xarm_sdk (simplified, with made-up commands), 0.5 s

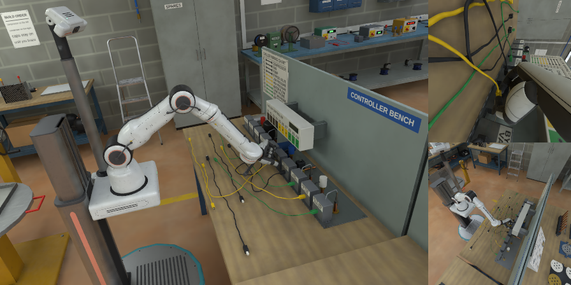R 823 95 32, 79 0 -62, 0 100 0, 0, tips 25 51 154, 26 81 156, 9 65 89, -14 62 79, -31 60 72. Base. Camera 278 -1170 912, 15 87 -47, 97 -22 -11
arm.set_servo_cartesian([823.2, 94.7, 31.6, -179.7, 51.9, -179.7])
arm.set_gripper_position(2)
arm.move_thumb(25.5, 51.2, 153.9)
arm.move_index(26.5, 81.2, 156.4)
arm.move_middle(9.1, 64.6, 89.0)
arm.move_ring(-14.1, 61.6, 79.2)
arm.move_little(-31.2, 59.9, 71.9)
base.move(0.0, 0.0, 0.0)

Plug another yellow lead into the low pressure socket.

arm.set_servo_cartesian([824.4, 93.8, 31.1, -179.7, 51.9, -179.7])
arm.set_gripper_position(37)
arm.move_thumb(25.6, 47.2, 153.9)
arm.move_index(25.8, 85.4, 156.2)
arm.move_middle(9.1, 64.5, 89.1)
arm.move_ring(-14.3, 61.9, 79.0)
arm.move_little(-30.5, 59.9, 72.1)
base.move(-0.1, 0.0, 0.0)
